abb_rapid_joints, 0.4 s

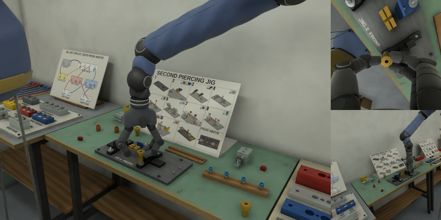R joints 79 56 -120 128 -62 -28 -148, 458 -307 58, 0 0 -100, 56 -83 0, 16, tips 0 -22 158, 15 17 160, -15 17 160. Torso joints 883. Base. Camera -317 -604 521, 91 25 -34, 27 -96 2
MoveAbsJ [79.2,56.3,-119.7,128.0,-61.7,-28.1,-147.6], vmax, fine, tool0;
g_MoveTo 16.3;
Set_thumb [0.0,-21.6,158.0];
Set_index [15.2,17.2,159.6];
Set_middle [-15.2,17.2,159.8];
Set_torso [883.0];
Set_base [0.0,0.0,0.0];

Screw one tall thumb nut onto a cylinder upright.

MoveAbsJ [77.7,56.5,-117.4,127.8,-62.9,-27.9,-104.9], vmax, fine, tool0;
g_MoveTo 0.9;
Set_thumb [0.0,-15.6,155.9];
Set_index [15.2,11.3,157.1];
Set_middle [-15.2,11.2,157.0];
